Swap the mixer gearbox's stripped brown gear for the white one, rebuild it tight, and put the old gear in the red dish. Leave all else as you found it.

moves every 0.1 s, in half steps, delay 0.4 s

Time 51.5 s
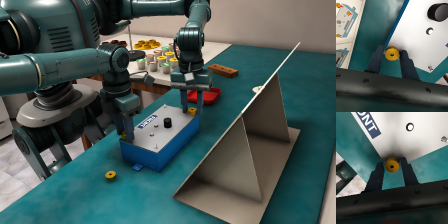C530 R466603408500600500559500419034e418535351 L513603435500600500410500544033e524538508

R500502500500608500500 L500502500500612500500
R500500500499610502500 L500500500500612500500
R500500500499610502500e502500499 L500500500500612500500
R500500500500608500500 L500500500500612500500
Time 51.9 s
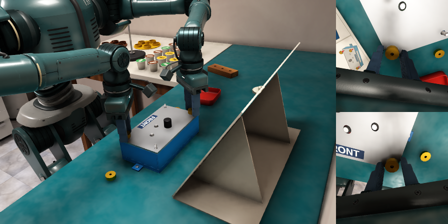C530 R466603408500600500482500402034e418535351 L513603435500600500472500596033e525537508

R500500500500608500500 L500500500500612500500
R500500500499608502500 L500500500500612500500
R500500500499604502500 L500500500500610500500
R500500500498586501500e502500501 L500500500500590500500
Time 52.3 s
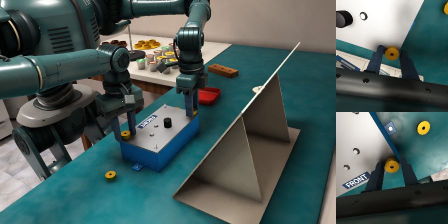C530 R466603408500600500416500445034e418537351 L513603435500600500552500586033e524537508

R500500500500560500487 L500500500500560500488e501492498
R500498500500512500500 L500498500500512500500
R500500500500464500500 L499498498500464500500
R500500500500424500500 L500500500500424500500
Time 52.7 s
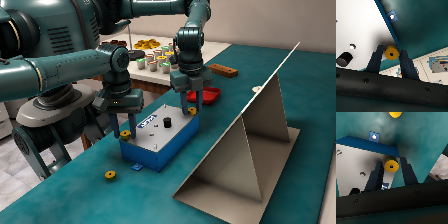C530 R466603408500600500402500519034e418538351 L513603435500600500598500522033e525538509

R500500500502400499500 L500500500500400500500
R500500500502390499500 L500500500500390500500
R500500500501386498500e502492499 L500500500500388500500
R500500500501386498500 L500500500500388500500
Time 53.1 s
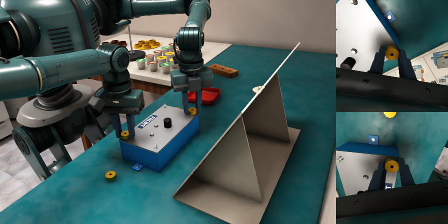C530 R466603408500600500401500517026e418538351 L513603435500600500597500525026e525537509

R500500500501388498500 L500500500500386500500
R500500500501388498500 L500500500500386500500e501494498
R500500500501388498500e498492499 L500500500500388500500
R500500500502388499500 L500500500500388500500
